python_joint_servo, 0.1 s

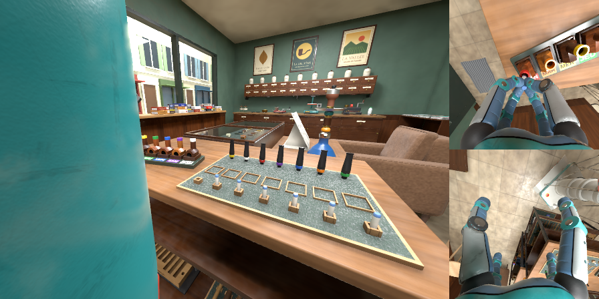R joints 89 83 -52 121 118 -105 -26, 341 -299 1128, 0 1 -100, 0 100 1, 126, tips 0 -73 123, 72 0 123, 0 72 123, -72 0 123. L joints 84 126 -120 56 -56 76 -90, 85 834 983, 1 1 -100, 89 -46 0, 4, tips 0 8 124, 8 0 123, 0 -9 124, -9 0 123. Torso joints 427. Base. Head 58 16. Camera 126 80 1066, 50 82 -28, 85 -53 0
right.servo_j([1.547, 1.450, -0.903, 2.118, 2.061, -1.833, -0.451])
right.gripper.move(0.126)
right.move_thumb(0.000, -0.073, 0.123)
right.move_index(0.072, 0.000, 0.123)
right.move_middle(0.000, 0.072, 0.123)
right.move_ring(-0.072, 0.000, 0.123)
left.servo_j([1.471, 2.199, -2.089, 0.980, -0.981, 1.329, -1.568])
left.gripper.move(0.004)
left.move_thumb(0.000, 0.008, 0.124)
left.move_index(0.008, 0.000, 0.123)
left.move_middle(0.000, -0.009, 0.124)
left.move_ring(-0.009, 0.000, 0.123)
torso.move(0.427)
base.move(0.000, 0.000, 0.000)
head.move(1.018, 0.287)

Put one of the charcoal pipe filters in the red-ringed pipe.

left.servo_j([1.476, 2.193, -2.120, 0.983, -0.964, 1.306, -1.571])
left.gripper.move(0.000)
left.move_thumb(0.000, 0.001, 0.120)
left.move_index(0.001, 0.000, 0.118)
left.move_middle(0.000, 0.002, 0.118)
left.move_ring(-0.001, 0.000, 0.118)
